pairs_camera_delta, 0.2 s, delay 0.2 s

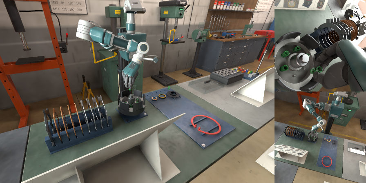R -40 -33 795, -16 81 56, -50 42 -75, 6, tips 15 37 124, 23 58 125, 7 57 125, -10 43 56, -22 42 51. Base. Camera 524, 2 -87 -49

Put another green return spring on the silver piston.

position x=-27 y=+52 z=+11 rotation rx=-0.1 ry=+1.1 rz=+1.2 grip=-6 thumb thumb_x=+2 thumb_y=+10 thumb_z=-3 index index_x=-1 index_y=-7 index_z=-2 middle middle_x=+0 middle_y=-3 middle_z=-1 ring ring_x=-1 ring_y=+1 ring_z=-1 little little_x=+0 little_y=+0 little_z=+0 | base forward=+0 left=+0 turn_left=+0.0
